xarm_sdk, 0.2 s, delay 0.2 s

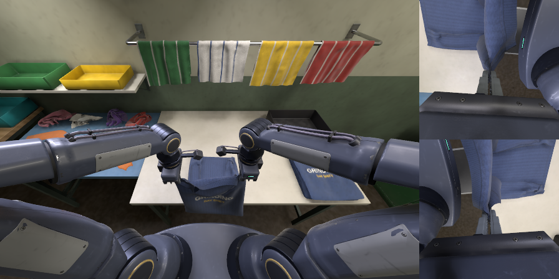R 301 -120 1082, -3 1 -100, 100 0 -3, 4. L 300 120 1064, -4 0 -100, -100 0 4, 4. Base. Head 0 49. Camera 50 0 1579, 66 0 -75, 0 -100 0
right.set_servo_cartesian([301.0, -119.9, 1081.9, -178.2, -0.3, 89.8])
right.set_gripper_position(34)
left.set_servo_cartesian([300.1, 120.4, 1064.1, 178.0, -0.1, -90.3])
left.set_gripper_position(33)
base.move(0.0, 0.0, 0.0)
head.move(-0.1, 48.8)

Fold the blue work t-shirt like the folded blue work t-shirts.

right.set_servo_cartesian([316.5, -121.8, 1068.4, -175.9, -0.3, 89.8])
right.set_gripper_position(36)
left.set_servo_cartesian([315.6, 119.3, 1050.6, 175.7, -0.1, -90.2])
left.set_gripper_position(34)
base.move(0.1, 0.0, 0.0)
head.move(0.1, 48.7)
